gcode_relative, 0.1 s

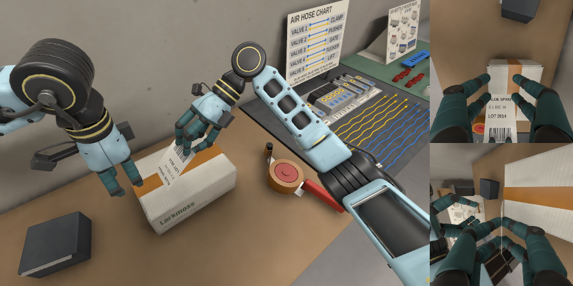R 416 69 252, -42 61 -67, 38 -55 -74, 0, tips 18 -4 130, 19 6 130, -19 5 130, -19 -5 130. L 338 184 248, 0 0 -100, 82 57 0, 35, tips 18 26 131, 19 -26 131, -19 -26 131, -19 26 131. Base. Head 0 49. Camera 131 2 589, 66 0 -75, 0 -100 0

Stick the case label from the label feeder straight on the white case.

T1 G91 G1 X1.3 Y-2.5 Z-16.2
T2 G91 G1 X3.4 Y-5.6 Z-10.1 A0.0 B0.0 C0.0 S35.2
